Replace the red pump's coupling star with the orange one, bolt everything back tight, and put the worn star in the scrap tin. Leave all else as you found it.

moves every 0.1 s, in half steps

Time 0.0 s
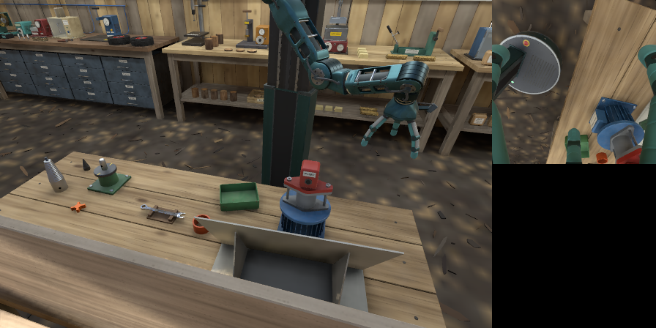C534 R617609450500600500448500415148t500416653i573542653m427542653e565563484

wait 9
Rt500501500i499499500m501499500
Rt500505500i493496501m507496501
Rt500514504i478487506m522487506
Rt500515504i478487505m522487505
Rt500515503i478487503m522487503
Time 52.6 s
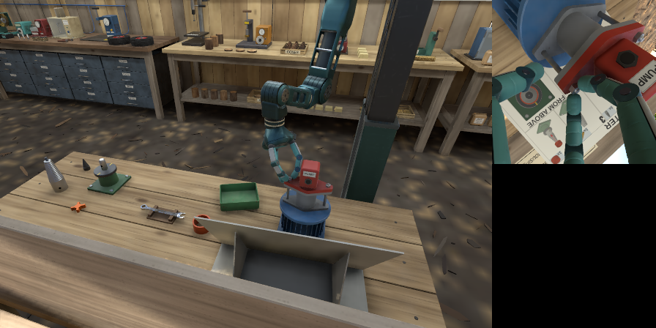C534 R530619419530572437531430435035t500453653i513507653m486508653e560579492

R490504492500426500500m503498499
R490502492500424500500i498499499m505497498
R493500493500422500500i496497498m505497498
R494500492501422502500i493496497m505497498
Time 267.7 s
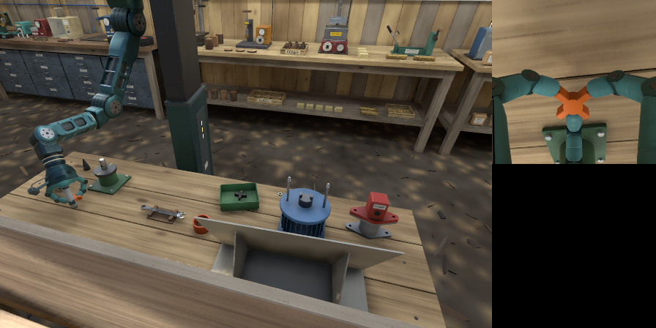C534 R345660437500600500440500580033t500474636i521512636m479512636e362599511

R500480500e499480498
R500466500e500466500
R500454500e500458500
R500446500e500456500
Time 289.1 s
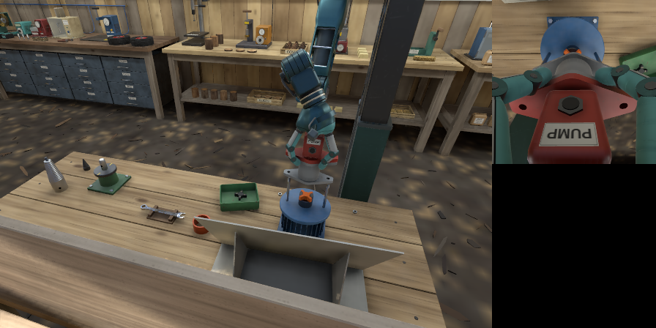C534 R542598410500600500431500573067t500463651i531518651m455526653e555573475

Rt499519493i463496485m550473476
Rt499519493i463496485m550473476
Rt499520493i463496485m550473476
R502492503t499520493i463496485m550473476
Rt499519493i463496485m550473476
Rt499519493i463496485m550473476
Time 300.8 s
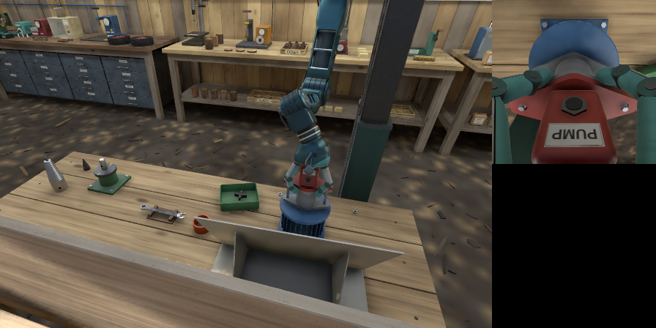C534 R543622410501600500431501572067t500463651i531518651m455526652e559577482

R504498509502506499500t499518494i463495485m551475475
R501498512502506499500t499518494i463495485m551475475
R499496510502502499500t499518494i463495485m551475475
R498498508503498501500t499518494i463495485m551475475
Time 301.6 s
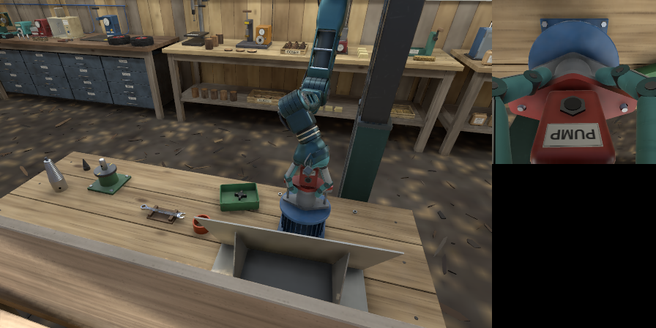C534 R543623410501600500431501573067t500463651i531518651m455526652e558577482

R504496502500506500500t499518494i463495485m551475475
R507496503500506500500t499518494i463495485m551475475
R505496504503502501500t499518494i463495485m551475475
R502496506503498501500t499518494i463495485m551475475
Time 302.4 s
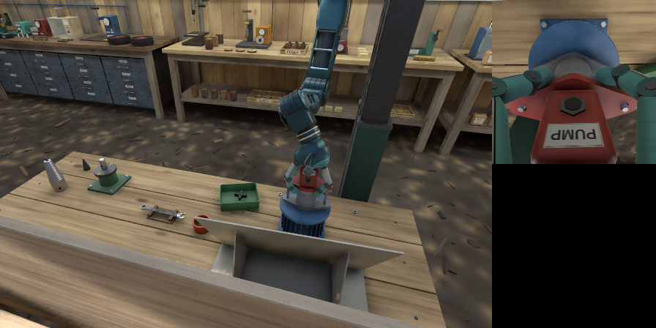C534 R543623410501600500432501573067t500463651i531518651m455526652e559577482

Rt499518494i463495485m551475475
Rt499518494i463495485m551475475
Rt499518494i463495485m551475475
Rt499518494i463495485m551475475
R503498505t499518494i463495485m551475475
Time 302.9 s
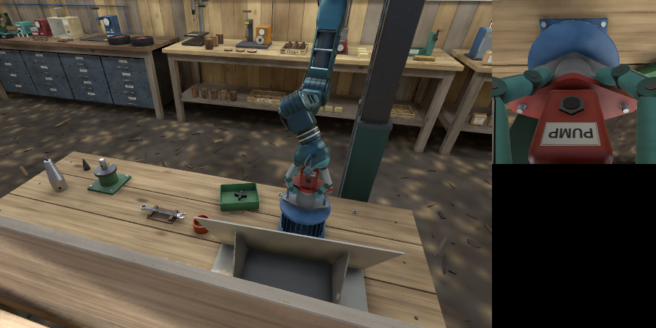C534 R543623410501600500432500573067t500463651i531518651m455526652e559577482

R502502503t499518494i463495485m551475475
Rt499518494i463495485m551475475
Rt499518494i463495485m551475475
Rt499518494i463495485m551475475
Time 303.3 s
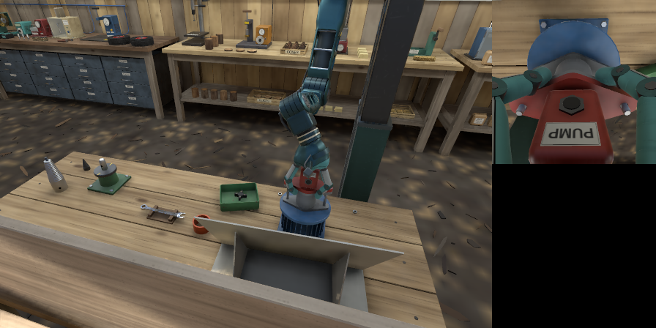C534 R543624410501600500432500573067t500463651i531518651m455526652e559577482

Rt499518494i463495485m551475475
R502502506t499514496i472492490m541480485
Rt500505499i490498498m515493498
R502502506500500500500t500500501i500500501m500500501
Rt500499501i501501501m499500500
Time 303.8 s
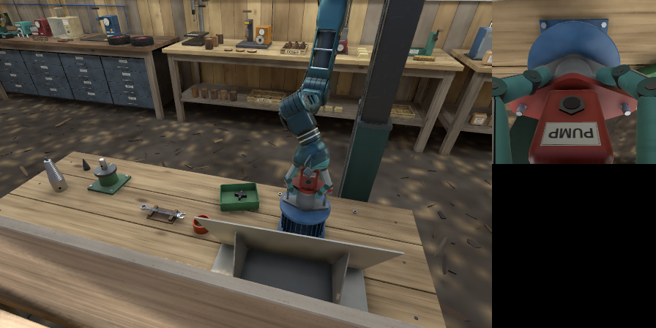C534 R543624410500600500432501573070t500462652i532519652m453527652e559577482

Rt500498501i501501501m499500500
Rt500498500i501501500m499501500
Rt500492500i507504500m496502500
Rt500482500i516509500m491505500
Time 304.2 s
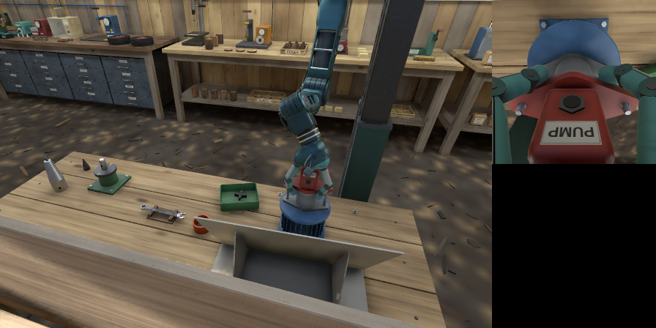C534 R543624410501600500432501573077t500458652i536521652m451528653e559577483

Rt500478500i521512500m491505500
R500500500t500486500i514508500m495503500
Rt500495500i506503500m499500500
Rm502499500
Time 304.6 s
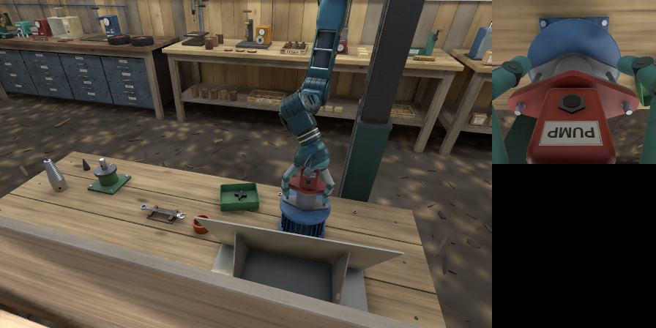C534 R543624411501600500432500574108t500439653i553531653m444532653e559577483

Rm503498500
hold
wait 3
R499500498
hold
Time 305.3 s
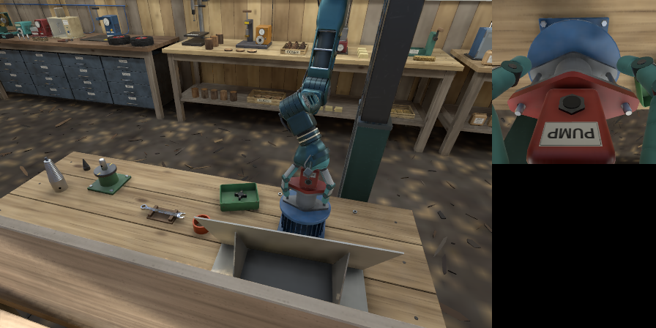C534 R543624410501600500432500574106t500439653i553531653m447531653e559577482

hold
hold
R500462500t500504500i496498500m504498500
R500426500t500510500i491495500m509495500
R500410500t500510500i490494500m510494500
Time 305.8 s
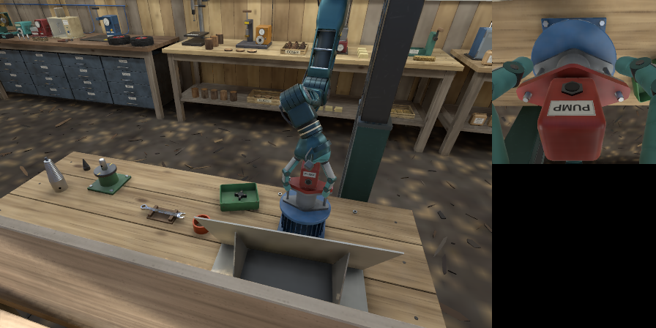C534 R543619410501600500432501573102t500441653i552530653m448530653e558576481

R502414499t500508500i490494500m510494500
R514420496496494501500t500505499i490494496m510494496
R533434488489484502500t500505500i490494492m510494492
R566472480488472503500t500509495i490494488m510494488
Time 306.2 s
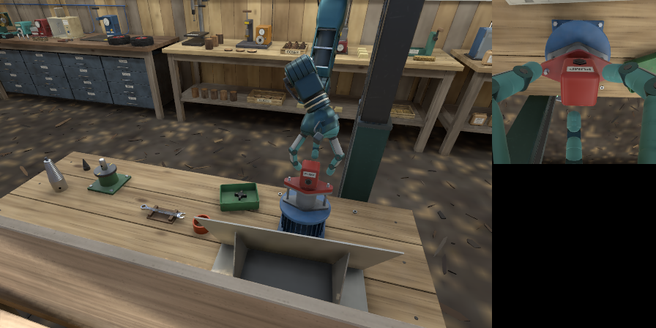C534 R545601410500600497430502571075t500451652i538522651m461522651e557574477

R594510476489462505500t500511490i489494487m511494487
R604544486492462503500t500511487i490494491m510494491
R598564500497466499500t500512489i491495496m510494496
R584580514502472499500t500510494i494496499
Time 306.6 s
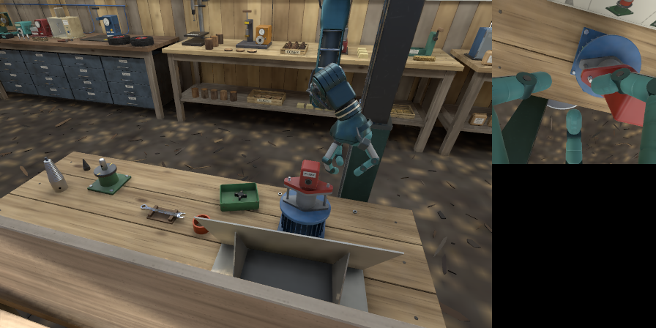C534 R567607406499600490412504548043t500466640i524514637m476514637e565576479

R572590525504478499500t500507497
R561596534506484498500t500504499
R553598539506488498500t500499501i499499499m501499499
R547598546506490498500t500504500i499500500
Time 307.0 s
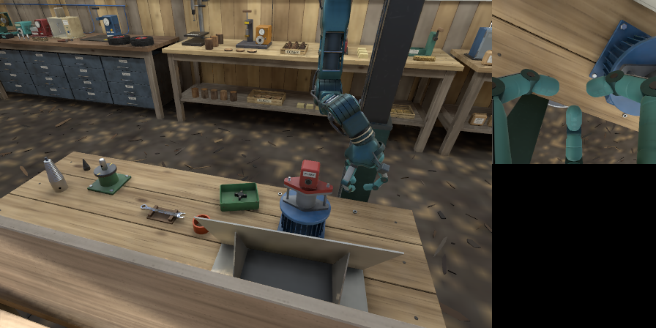C534 R581627412501600495407503536033t500473637i521512637m480512637e570580487

R544598548506492498500
R539598551506494498500
R537600555504496499500m499500500
R537598555503496501500
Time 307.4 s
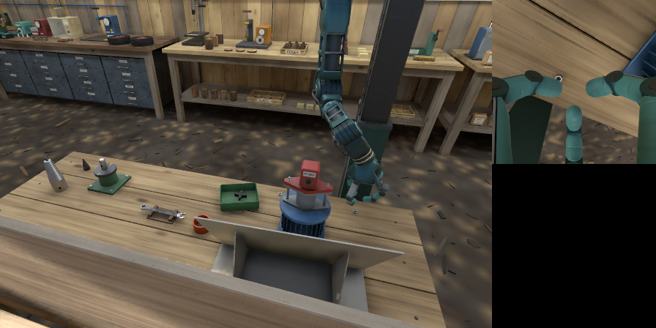C534 R589646422501600499405502532030t500477637i520512637m480511636e573582495

R534590554501494502500
R520556534
hold
R500500500
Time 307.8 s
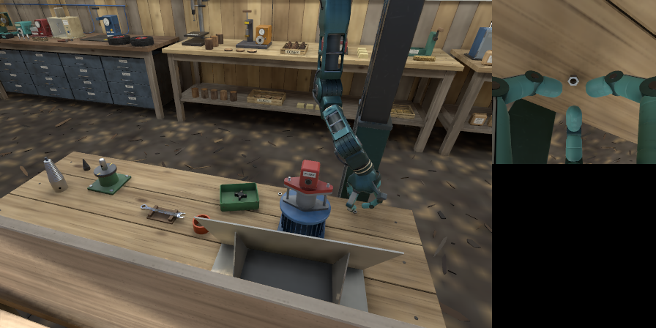C534 R594662431500600500404500529030t500477637i520512637m480512636e573582498

R498498501500500500500
hold
R500502500
R500518500
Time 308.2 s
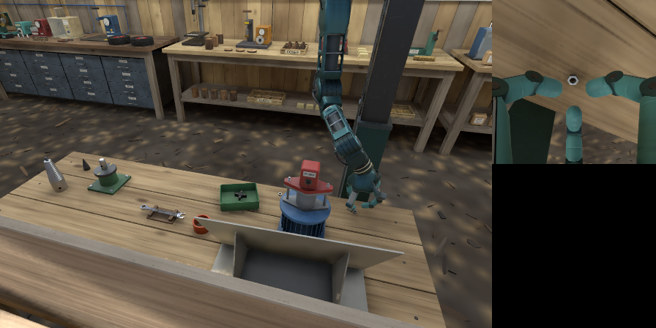C534 R594662431500600500404500529030t500477637i520512637m480512636e573582499

R501532502
R501532502
R500524500
R499520498
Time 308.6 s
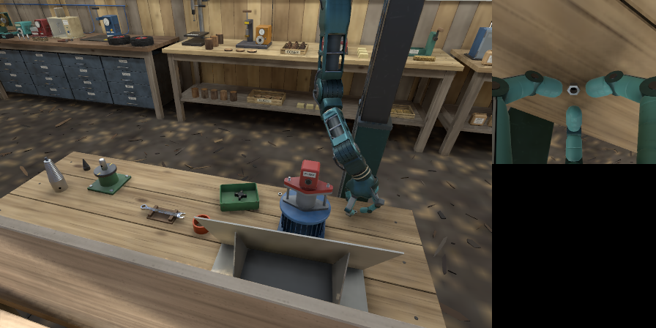C534 R594668431500600500404500529030t500477637i520512637m480512636e574582496

R500518500
R501512502
hold
Rt500499500
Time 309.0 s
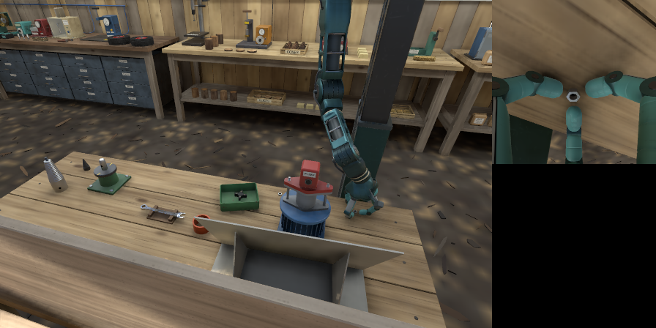C534 R594670431500600499404500529029t500477636i520511636m480512636e574581495

Rm500500501
Rt500502501i498499501m502499501
Rt500504501i496498501m504498501
hold
Rt500504500i496498500m504498500
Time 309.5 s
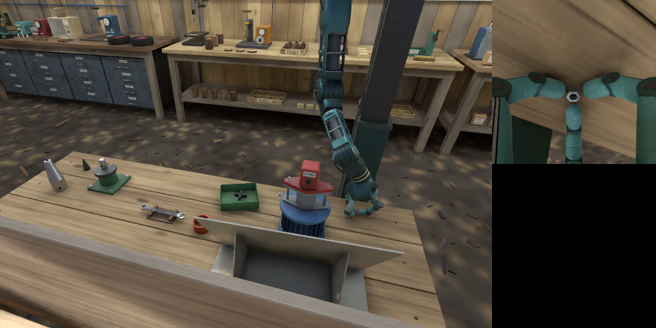C534 R595670431500600500404500529023t500481636i517510636m482510636e574582495

Rt500504500i496498500m504498500
Ri496498500m504498500
Rt500503500i496498500m504498500
Rt500503501i496498501m504498501
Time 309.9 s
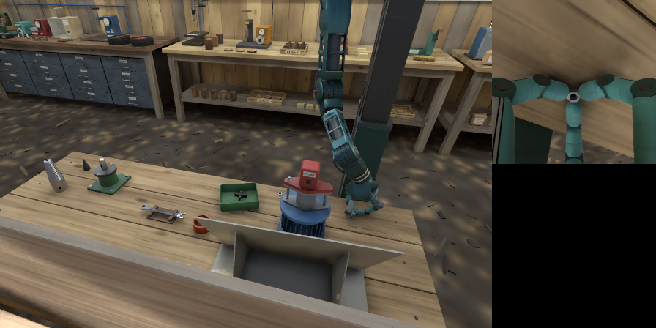C534 R595670431500600500404500529014t500485636i513507636m487508636e574582495

Rt500503501i496498501m504498501
Rt500501501i499499501m501499501
Rt500502498i496498497m504498497
Rt500506494i491495492m509495492
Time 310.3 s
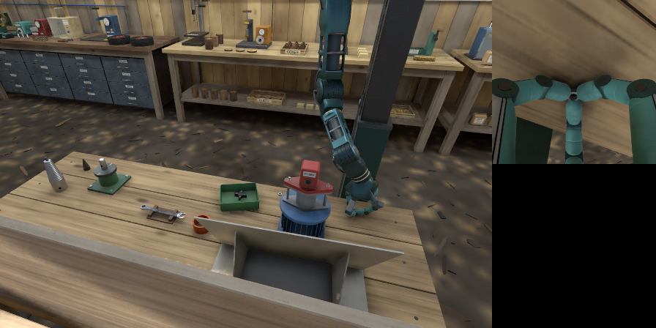C534 R595670431500600499404500529010t500486637i511506637m489507636e574582495

Rt500509493i487493489m512493489
Ri488493491m512493491
hold
hold
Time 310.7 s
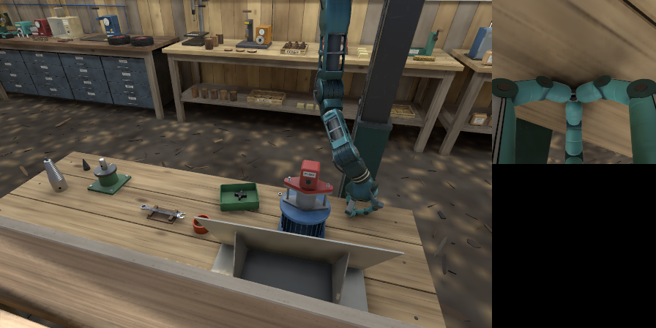C534 R595670431500600500404500529008t500487635i510506635m489506635e574582495

R500488500
R498474501
R496460498502496499500
R494452494503492498500
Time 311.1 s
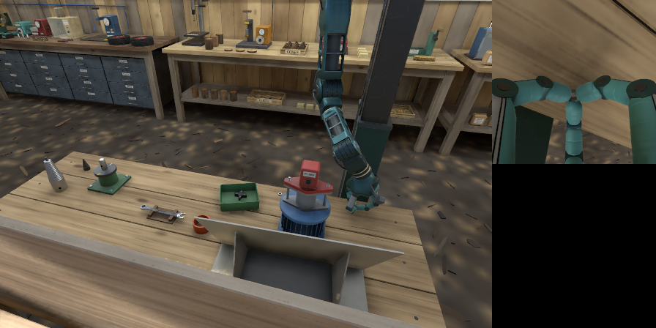C534 R594664431501600500404501527008t500487635i510506636m489506635e573582497

R484434484505490497500
R472418473503488498500
R461408463501486502500
R455406458499486503500
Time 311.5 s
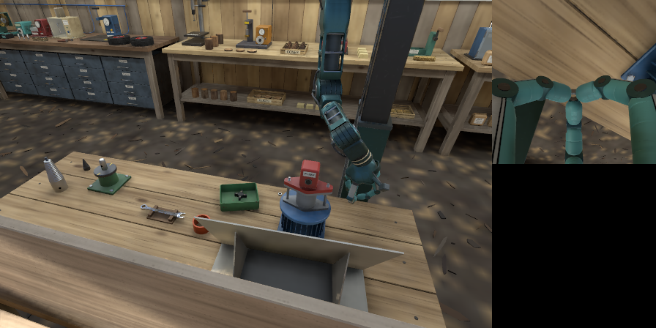C534 R588646425501600502402501518008t500487635i510506636m489506636e572581494

R451406456497488507500
R450408457496490508500
R448410458496494508500
R442412457496498508500
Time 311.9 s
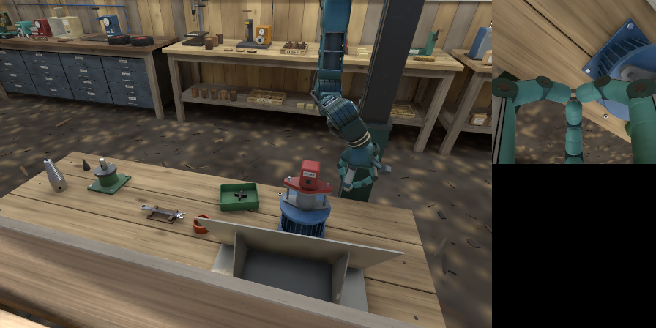C534 R576626415496600498401497512008t500487635i510506636m489506636e569579485

R435418459496506505500
R429428465498514501500
R435448474503522493500
R445468482505526489500
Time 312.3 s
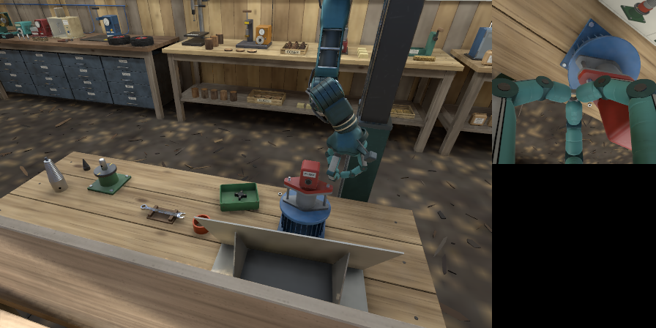C534 R562612408498600498403499524008t500487635i510506636m489506636e563575475

R460496493504518492500
R477516501
R491516504
hold
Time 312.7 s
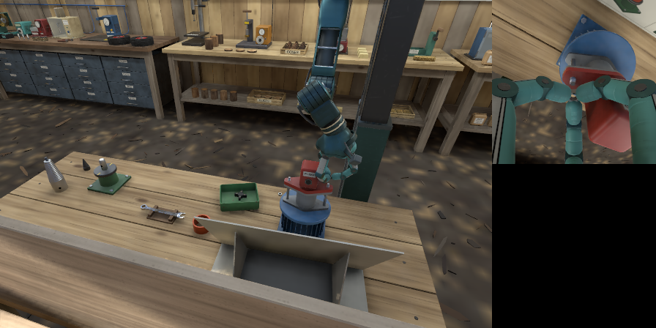C534 R557614408500600500404500529008t500487635i510506636m489506636e560574474

hold
Rt500507495i488493490m512493490
R500502500
R501508502
R501516502
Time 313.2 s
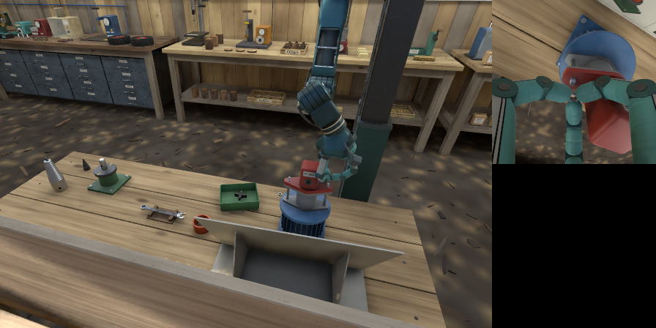C534 R557615408500600500404500529008t500487635i510506636m489506635e560574475

R501520502
R500520500
R500514500
R500510500
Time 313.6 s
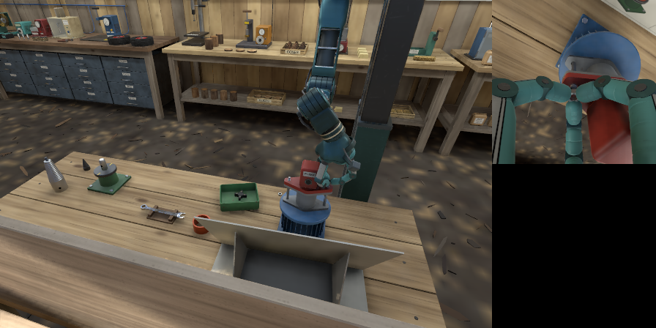C534 R557619409500600500404500529008t500487635i510506636m489506635e561574475

R500506500
R500506500
R500508500
R500510500
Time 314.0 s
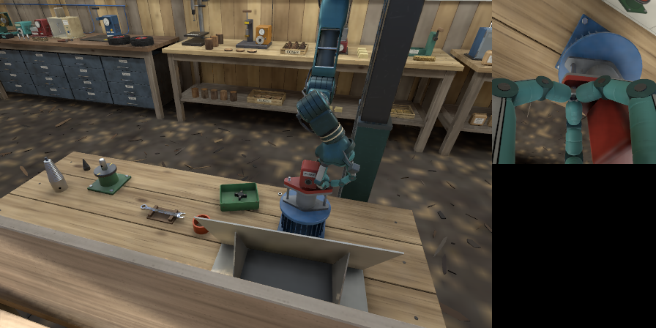C534 R557620409500600500404500529008t500487635i510506636m489506635e561574476

hold
R500504500
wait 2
Rt500504498i494496495m506496495
Rt500501500i499500500m501500500
Rt500499500i501500500m499500500
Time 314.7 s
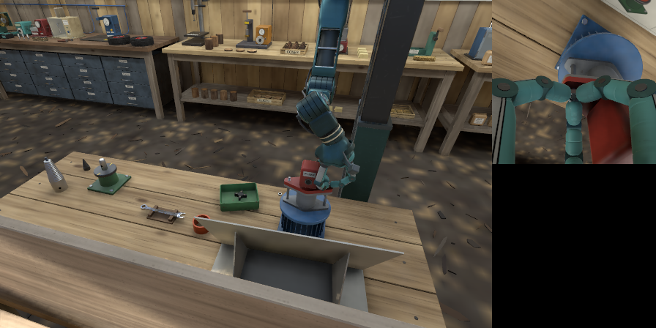C534 R557621408500600499404500529009t500487635i511506635m489506635e561574476

Rt500498500i502501500m499501500
Rt500497500i502501500m498501500
Rt500497500i502501500m498501500
Rt500494500i506503500m494503500
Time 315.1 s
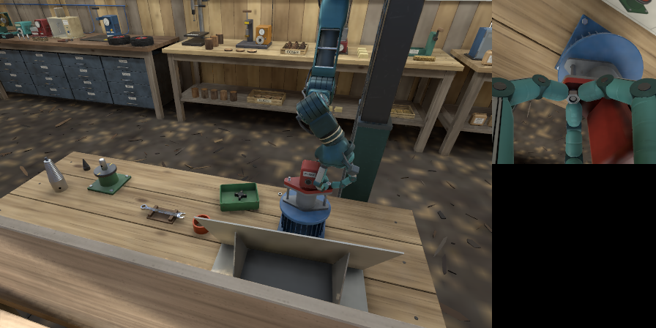C534 R557621408500600500404500529015t500483635i513507636m487508636e561574476

Rt500496501i505503501m495503501
Rt500497501
hold
hold
hold
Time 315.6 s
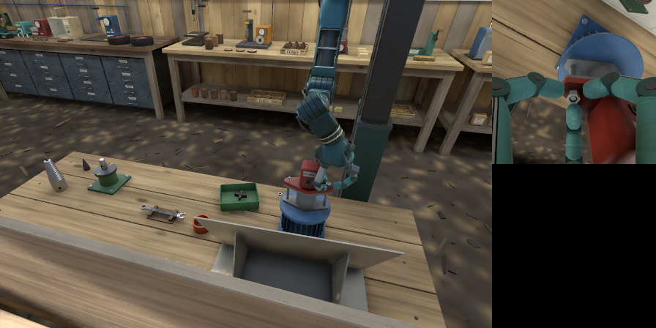C534 R557621409500600500404500529024t500479636i517510636m482510636e561574476

R500484500t500495500i505503500m496502500
R503470501502500503500t500490500i510506500m491505500
R506474498506494520500t500486504i514508506m487508506
R514486496510486541500t500487508i512507508m488507508
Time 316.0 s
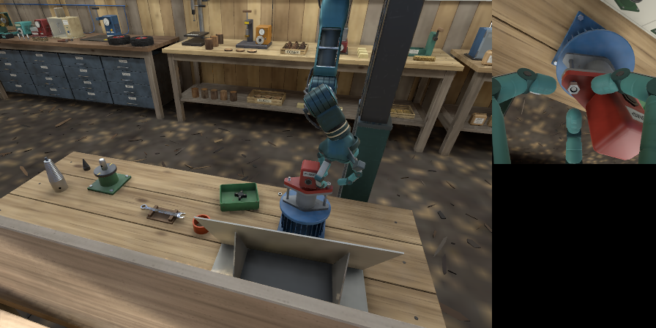C534 R558617408490599502404490526048t500468639i528516640m472516640e562574474

R526492495511476560500
R534490494512468572500
R538486496508464577500
R537486497504464572500
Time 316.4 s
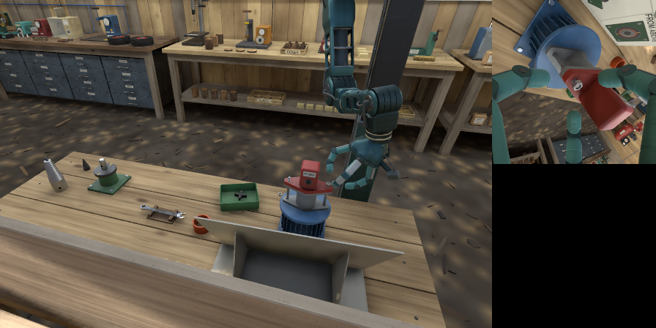C534 R564614407441581500419441502059t500462645i533519644m467519644e575573471

R520492501501478545500
R506496501499492517500
hold
hold
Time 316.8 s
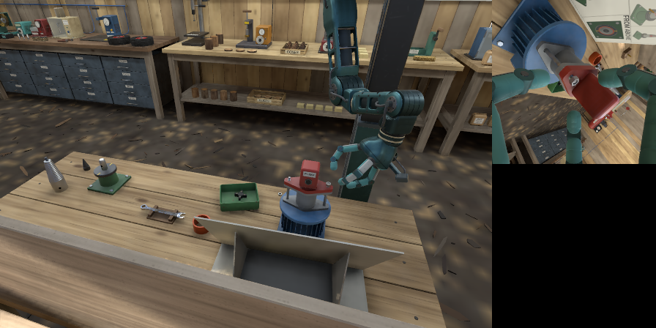C534 R565613407430572496428430496060t500462645i533519644m467519644e580573472

hold
hold
Rt500498505i496497502m504497502
hold
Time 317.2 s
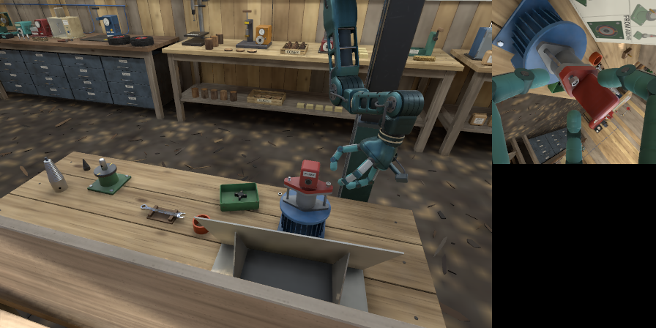C534 R565613407431572496428430497058t500461647i532518645m469518645e580573472

Rt500496505i496497502
Rt500496503i495497502m505497502
Rt500496502i495497502m505497502
Rt500497502i495497502
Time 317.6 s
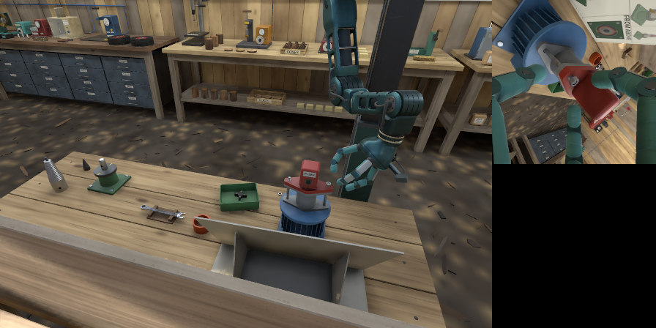C534 R565613407431572496428431497053t500456651i526515648m474515648e580573472

R500500500t500497502i495497502m505497502
Rt500498501i495497502m505497502
Ri495497501m505497501
Ri495497501m505497501
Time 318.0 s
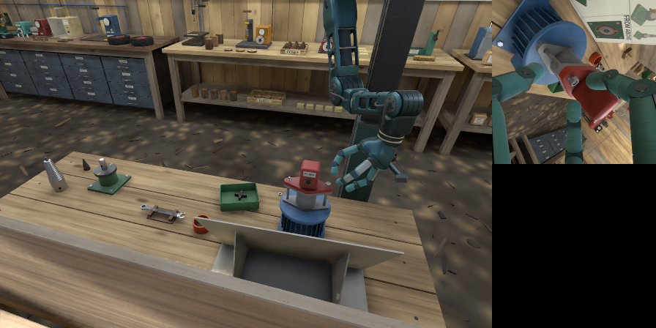C534 R565613407431572496428431497046t500453653i521512650m479512650e580573472

Ri495497501m505497501
Ri495497501m505497501
R500500500500498500500i495497501m505497501
R495502503500486500500i495497501m505497501
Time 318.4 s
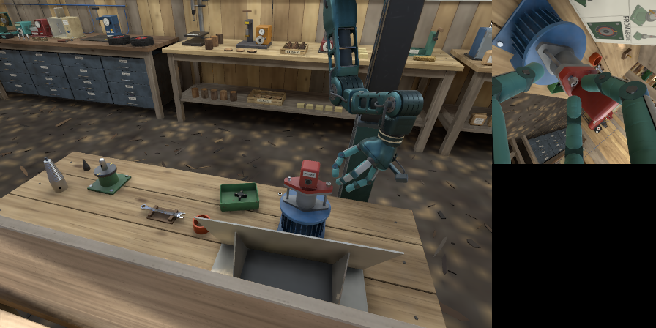C534 R565613407431572495428431495038t500453653i515509652m485509651e580573472

R488502508500472500500m505497501
R486504512500466500500m502499501
R486504512500466500500
R487504509500466500500
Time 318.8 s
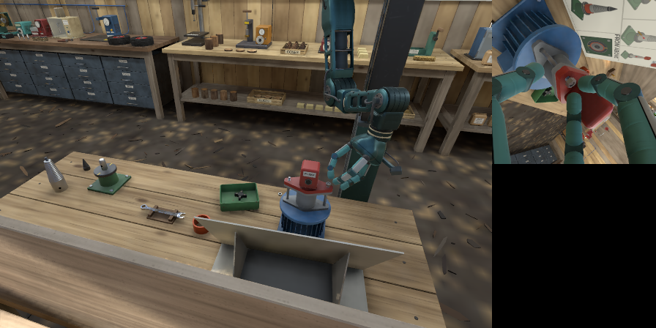C534 R562614409434572478431431478033t500454653i512507652m488507652e578577479

R487502509500466500500
R487504509501466502500
R487504509501470502500
R492502506500482500500
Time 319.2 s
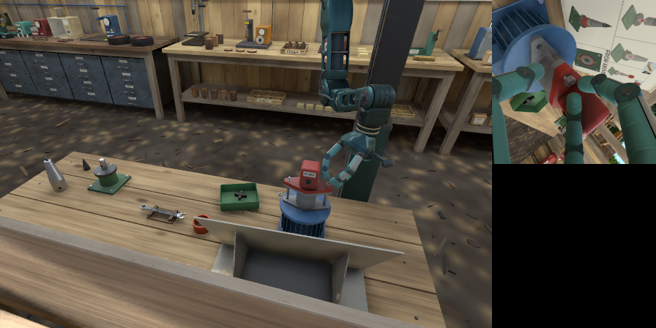C534 R560614410440572465438431464033t500454653i512507652m488507652e576579486

hold
hold
hold
hold
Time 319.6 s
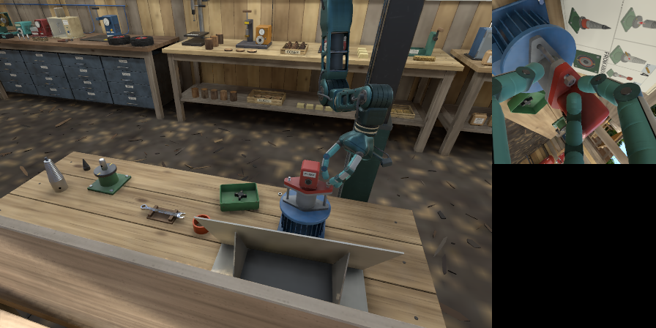C534 R560615410441572463439431462033t500454653i512507652m488507652e575580487

R500508500
R500516500
R500518500
R500514500500504500500
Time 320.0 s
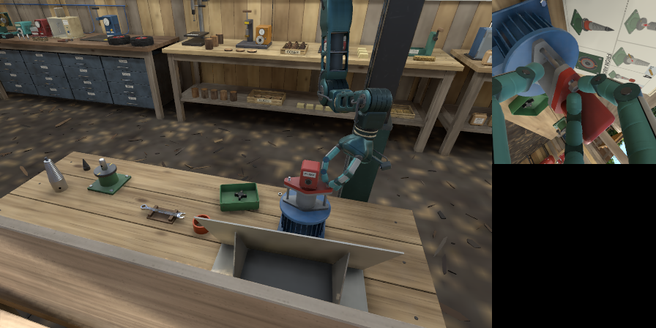C534 R559617410441572463439431462034t500454653i513507652m487507652e575580488

R502508496500530500500
R503504491500560500500i499499501m501499500
R504502488500574500500i497498500m502499500
R503500486500576500500i495497500m503498500
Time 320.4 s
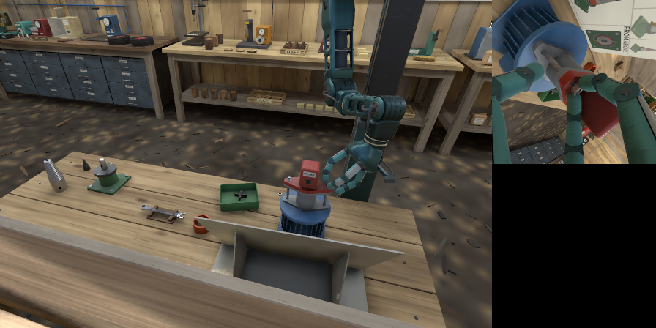C534 R560618409431572492429430491035t500454653i513508654m486508653e577576478

R499500488500576500500i494496498m505497499
R498498489499576498500i494496497m507496497
R496500491499576498500i496497497m508495496
R494500492499576498500
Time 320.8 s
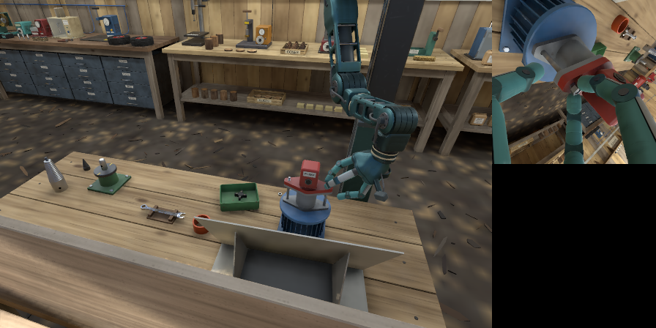C534 R560618407437572530435430531034t500454653i512507653m487508654e578568463

R494500492500576500500
R492500491500576500500
R492500491499576498500
R491498494497570499500
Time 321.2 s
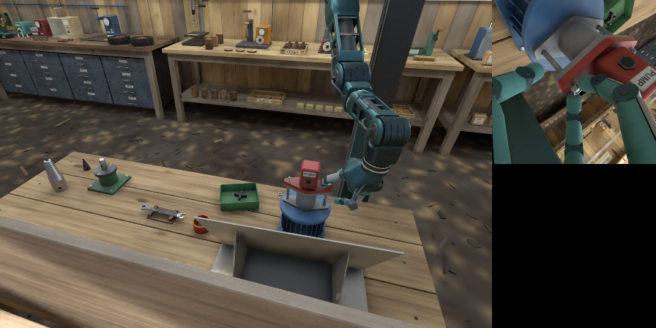C534 R559618407460572557458430558034t500454653i512507653m487508654e574556450

R495490496498544501500i500500499m502499498
R499484498
R501488502i500500499
hold
